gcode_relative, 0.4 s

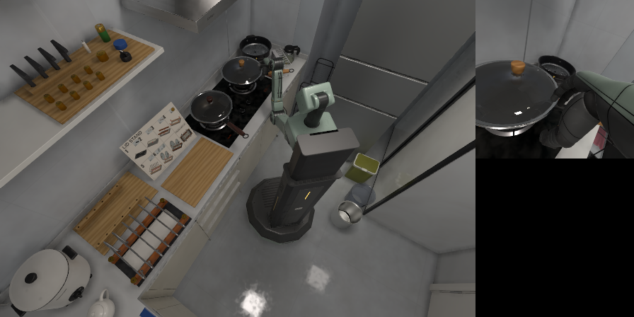R 748 50 1002, 19 26 -95, 96 -26 12, 66, tips 20 13 149, 31 99 150, 8 99 150, -14 48 80. Base. Camera -547 399 2106, 49 -5 -87, -16 -99 -3

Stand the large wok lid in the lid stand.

G91 G1 X65.1 Y46.7 Z41.0 A-6.1 B2.7 C5.4 S65.9
